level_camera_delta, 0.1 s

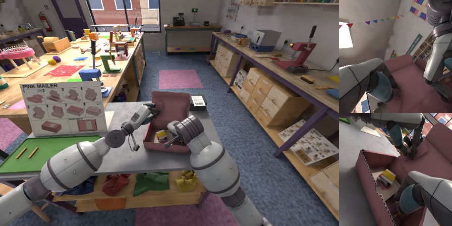R 40 579 427, 15 99 8, -40 -2 92, 0, tips 18 50 153, 25 63 155, 9 55 92. L -68 464 525, 56 46 69, -29 89 -36, 0, tips 21 -48 154, 25 -63 155, 9 -54 90. Base. Head 0 42. Camera 603, 0 67 75, 100 0 0

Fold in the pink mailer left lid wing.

R501525500497500499501t504502500i500502501m500500500 L500503504500500500500t500496499i500501500m500500501 B500500500
